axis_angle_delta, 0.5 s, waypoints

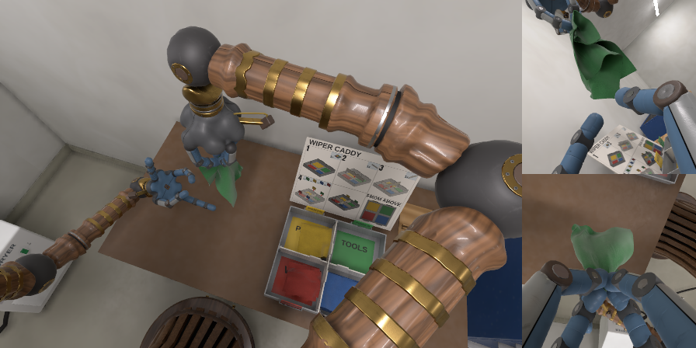R 556 -61 530, 0 0 -100, -86 51 0, 4, tips 0 -13 176, 4 -1 177, -1 11 176, -15 -3 173. L 554 85 286, 0 -83 56, -100 0 0, 27, tips 0 24 179, 146 0 158, 0 -23 179, -146 0 157. Base. Camera 257 -259 1090, 45 15 -88, 31 -95 0

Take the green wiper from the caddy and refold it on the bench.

right position: 0.0 0.0 0.8; rotation: 0.00 -0.01 1.00 20.7; gripper: 0.0; thumb: 0.0 2.3 -1.6; index: -3.6 0.0 -3.2; middle: 0.1 -3.5 -2.8; ring: 2.7 0.3 -2.0
left position: 0.2 -2.4 0.4; rotation: -1.00 0.07 0.06 4.8; gripper: 2.7; thumb: 0.0 0.0 0.0; index: 0.0 0.0 0.0; middle: 0.0 0.0 0.0; ring: 0.0 0.0 0.0
base: 0.0 0.0 0.0
